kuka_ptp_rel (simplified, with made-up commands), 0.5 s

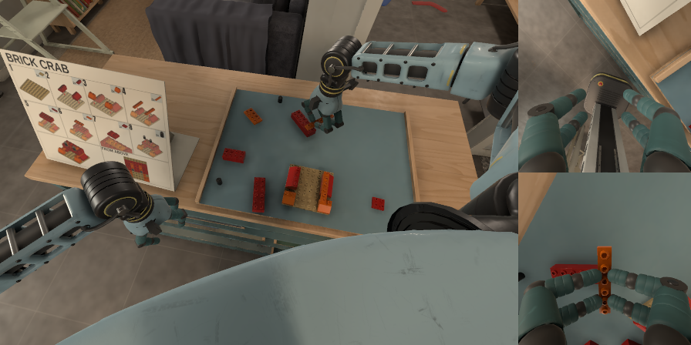R joints 80 62 -101 94 -98 70 22, 478 -336 894, 1 -1 -100, -98 -19 -1, 6, tips 19 -11 108, 19 11 108, -19 11 108, -19 -11 108. L joints 38 50 -67 131 -127 95 1, 317 146 897, 0 0 -100, 32 -95 0, 49, tips 18 33 131, 19 -33 131, -19 -33 131, -19 33 131. Torso joints 767. Base. Head -19 63. Camera 113 -22 1447, 43 -15 -89, -33 -95 0

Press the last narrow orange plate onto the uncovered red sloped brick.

R: PTP_REL {A1 1.52, A2 0.63, A3 -6.56, A4 24.33, A5 -10.36, A6 1.01, A7 -5.02}
R: GRIP(0.0)
L: PTP_REL {A1 0.09, A2 0.00, A3 0.09, A4 0.07, A5 0.15, A6 0.12, A7 0.02}
L: GRIP(49.7)
SET_torso({t1 -1.0})
